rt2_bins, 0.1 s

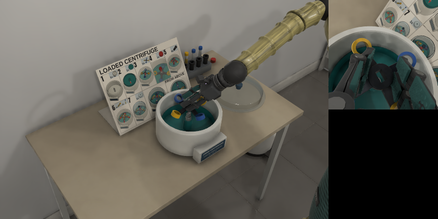R 688 -312 187, 69 9 -72, 13 -99 1, 40. Base. Camera 508 734 1146, 19 -70 -69, -96 -27 1

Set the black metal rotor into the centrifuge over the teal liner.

0 128 129 122 128 128 128 254 128 128 128
